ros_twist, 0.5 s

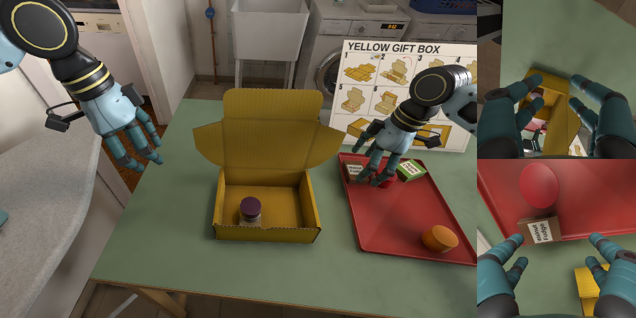R 510 -302 79, 2 17 -99, -98 22 2, 84, tips 18 -50 131, 19 50 131, -19 50 131, -19 -50 131. L 413 183 200, 1 -26 -97, 94 33 -8, 35, tips 19 26 131, 19 -25 131, -19 -25 131, -19 25 131. Base. Head 2 47. Camera 133 3 493, 68 3 -73, 4 -100 0

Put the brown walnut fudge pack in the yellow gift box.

right_twist: {linear: {x: 0.021, y: -0.005, z: -0.006}, angular: {x: 0.00, y: 0.00, z: 0.12}}
right_gripper: {position: 0.084}
right_thumb: {thumb_x: 0.000, thumb_y: 0.000, thumb_z: 0.000}
right_index: {index_x: 0.000, index_y: 0.000, index_z: 0.000}
right_middle: {middle_x: 0.000, middle_y: 0.000, middle_z: 0.000}
right_ring: {ring_x: 0.000, ring_y: 0.000, ring_z: 0.000}
left_twist: {linear: {x: 0.000, y: 0.000, z: 0.000}, angular: {x: 0.00, y: 0.00, z: 0.00}}
left_gripper: {position: 0.035}
left_thumb: {thumb_x: 0.000, thumb_y: 0.000, thumb_z: 0.000}
left_index: {index_x: 0.000, index_y: 0.000, index_z: 0.000}
left_middle: {middle_x: 0.000, middle_y: 0.000, middle_z: 0.000}
left_ring: {ring_x: 0.000, ring_y: 0.000, ring_z: 0.000}
cmd_vel: {linear: {x: 0.000, y: 0.000}, angular: {z: 0.000}}
head: {pan: 0.00, tilt: 0.00}
